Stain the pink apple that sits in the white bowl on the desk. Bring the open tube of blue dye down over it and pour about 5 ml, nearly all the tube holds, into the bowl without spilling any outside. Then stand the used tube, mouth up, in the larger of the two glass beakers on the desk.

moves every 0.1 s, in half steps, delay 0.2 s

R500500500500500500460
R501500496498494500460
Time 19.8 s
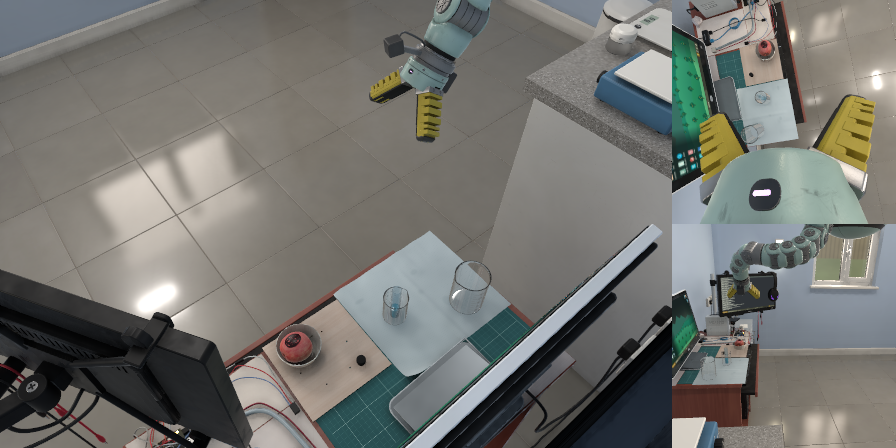C551 R519637419451581468445500584087e540591477

R500500488496484503460
R501496477491470504460
R501488465487454507462
R503476456483438508500
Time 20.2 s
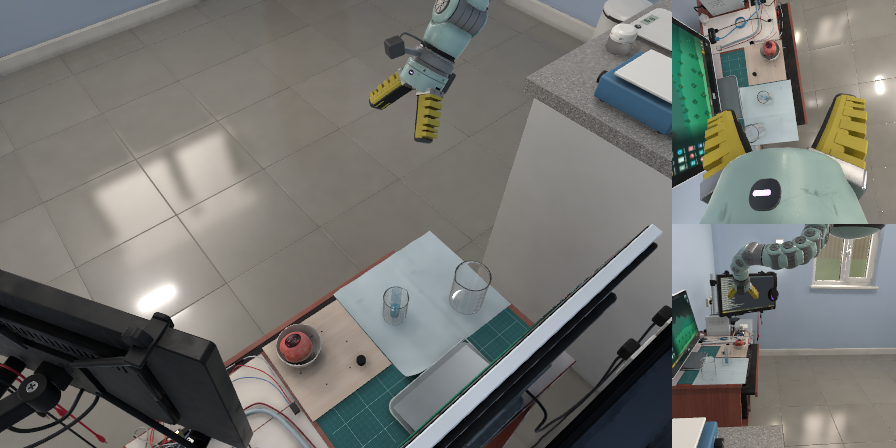C551 R519637418453580463439501579077e540591477

R500468451481430508500
R501466455481436508500e479504517
R497470464483452508500e473516508
R501478473487462507500e472520504
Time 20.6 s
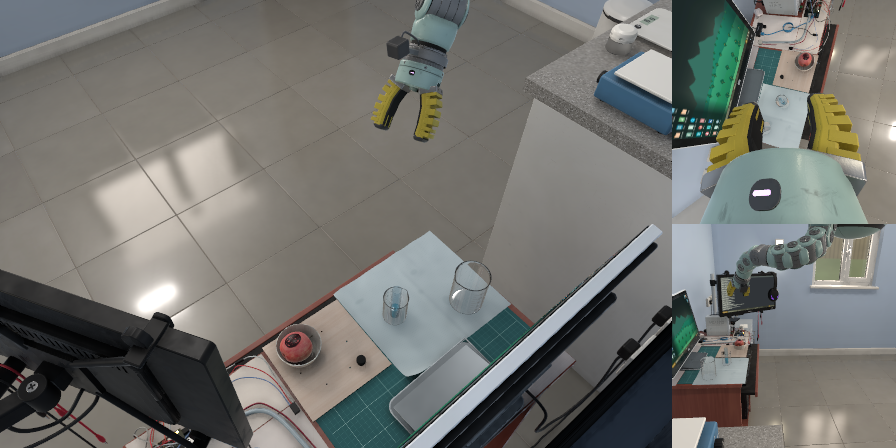C551 R519633409471573438412505548045e538591482

R500482478489470504500e467524500
R501482477491470504500e452534495
R501482477491470504500e433542491
R501478475491468504500e419538484
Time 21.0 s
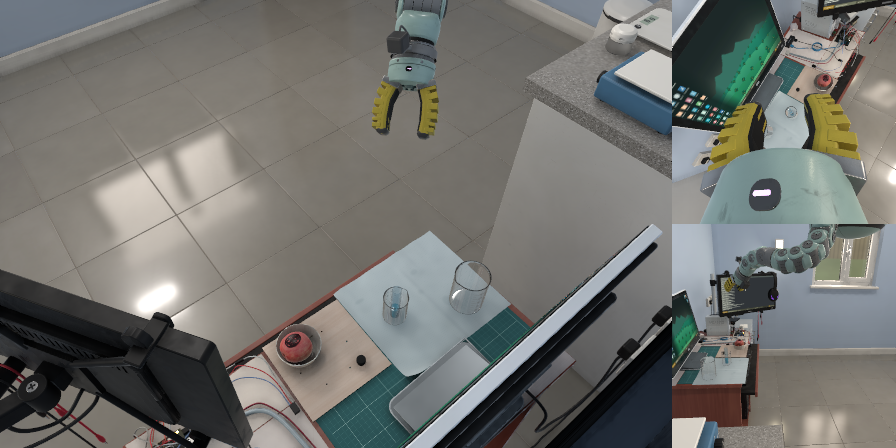C551 R519628403486566426403505523044e532595483

R503478477491468504500e412528479
R503478477491466504500e411518475
R503480477490468502500e417506474
R500484480492472502500e426498476
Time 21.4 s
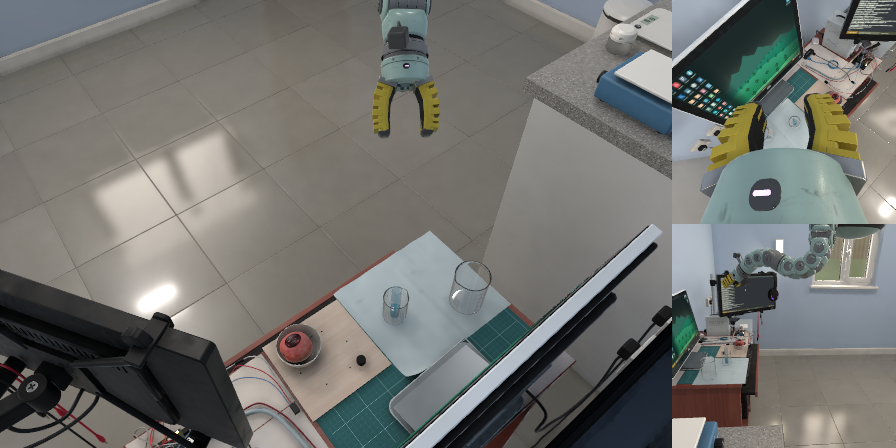C551 R519624399501561421400502501044e517602480

R500488488496482501500e447494482
R499494496498492500500
R502498500
hold
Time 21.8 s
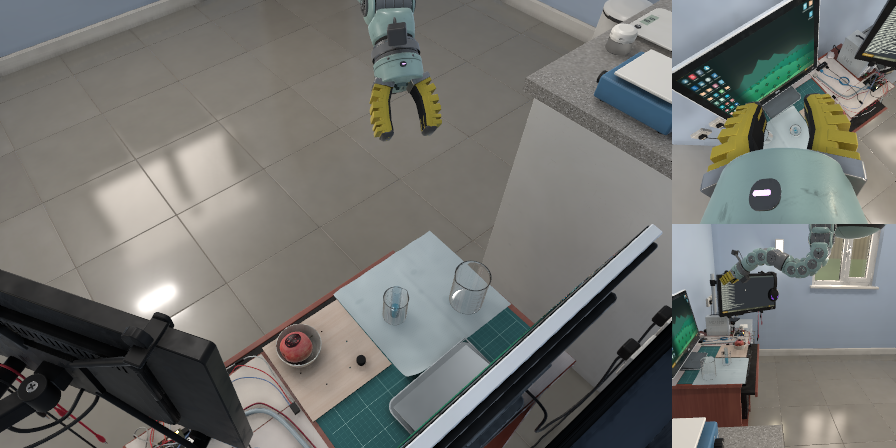C551 R519621395513558419401500484044e503602475

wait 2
R500504500
R500512500e500512500
R500520500e500522498
R500528500e500532498
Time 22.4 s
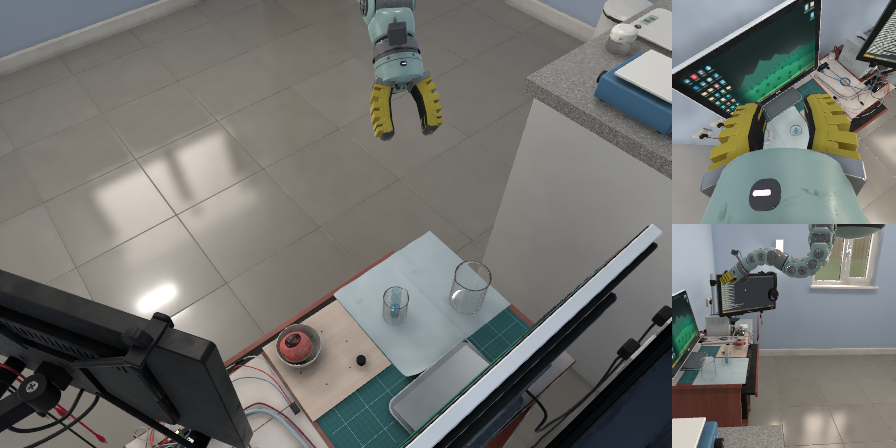C551 R519621395513557419401500484044e502602475

R500534500e500536500
R500544500e500542500
R500552500e498546502
R500554500e498548502
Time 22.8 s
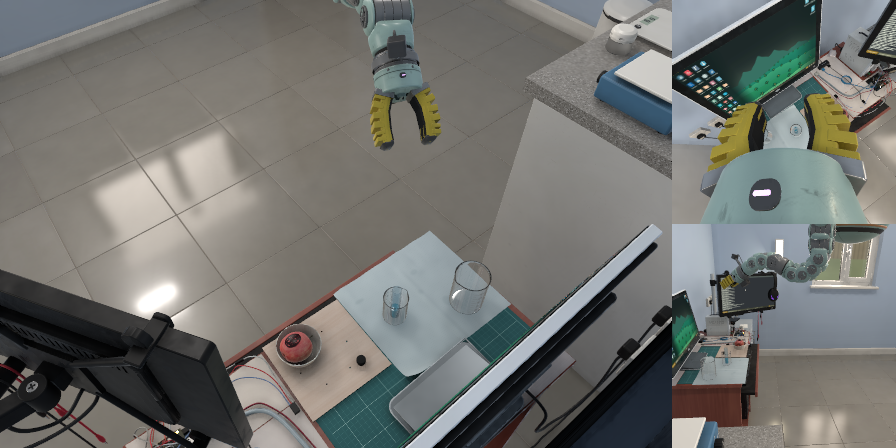C551 R520626395513557419401500484044e502608475

R500552500e500548502
R500550500e500546500
R500546500e500544500
R500542502e500542500
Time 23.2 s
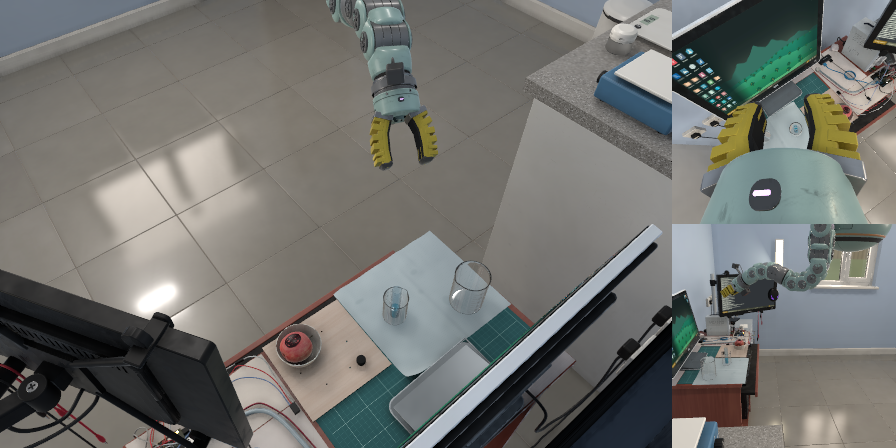C551 R520637395513557419401500484044e502617475

R500542502e500544500
R498546500e500546500
R500548500e500546500
R500544500e500544500
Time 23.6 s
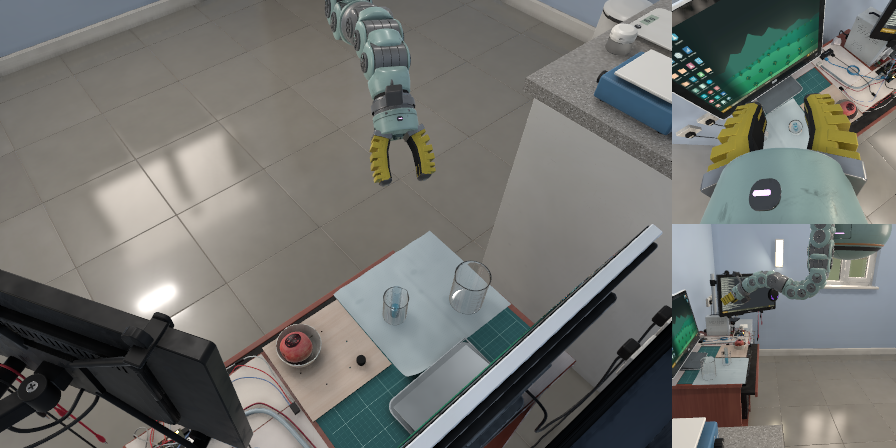C551 R520646395513557419401500484044e502626475

R500542500e500544500
R500544500e500546500
R500548500e500548500
R500546500e500546500
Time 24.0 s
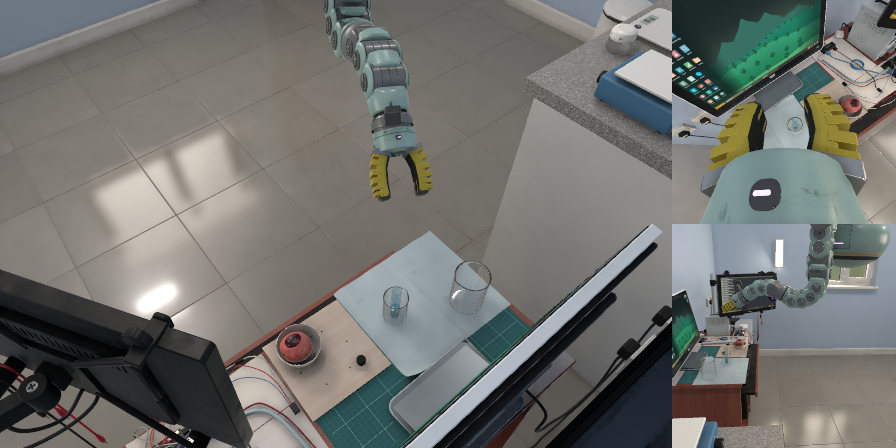C551 R520655395513557419401500484044e502635475

R500544500e500544500
R500544500e500544500
R500546500e500544500
R500542500e500542500
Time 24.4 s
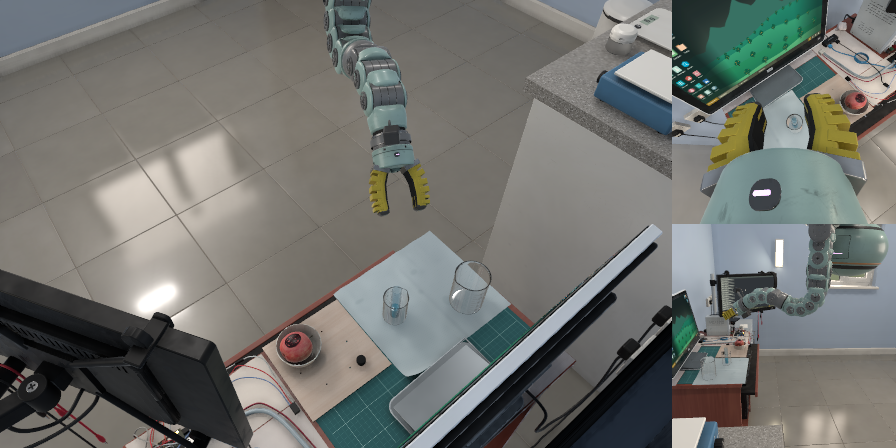C551 R520664395513557419401500484044e502645475

R500540500e500542500
R500542500e500544500
R500546500e500546500
R500546500e500546500
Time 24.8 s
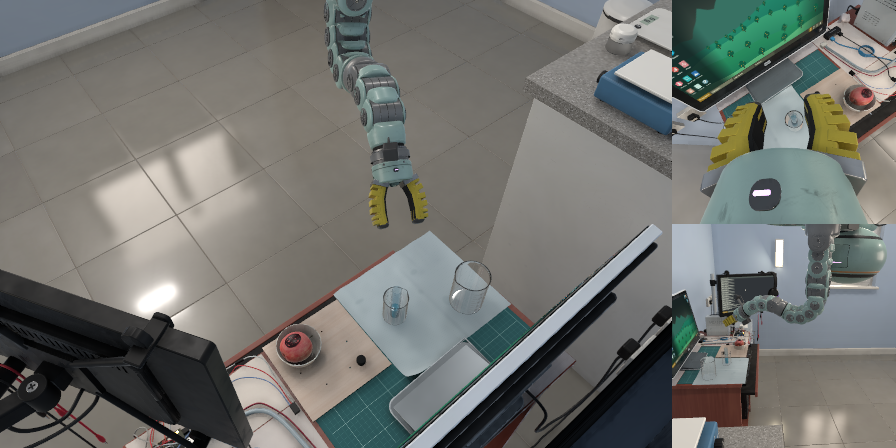C551 R520673395513557419401500484044e502653475

R500548500e500546500
R500544500e500544500
R500542500e500542500
R500540500e500542500
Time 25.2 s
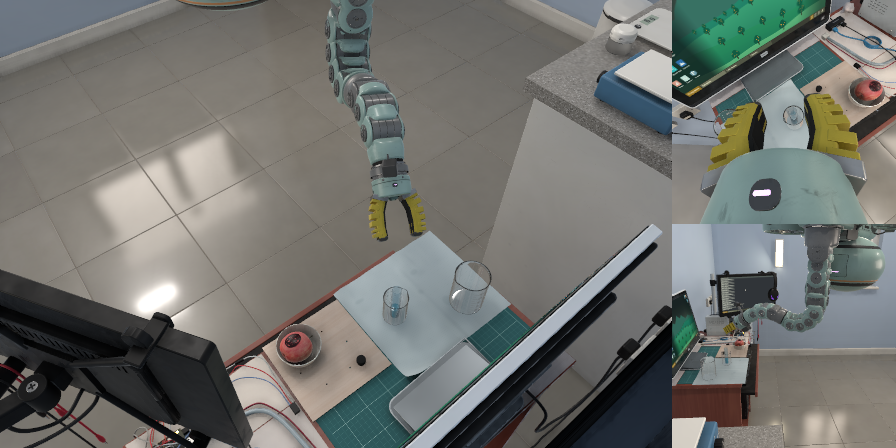C551 R520684395513557419401500484044e502665475

R500544500e500544500
R500546500e500546500
R500546500e500546500
R500542500e500544500
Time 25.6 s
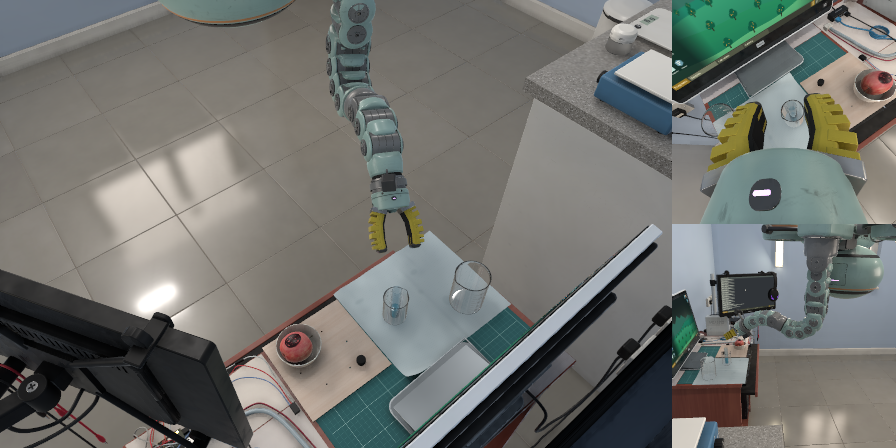C551 R520691395513557419401500484044e502671475

R500534500e500542498
R500526500e500534498
R500518500e500522498
Re500510500
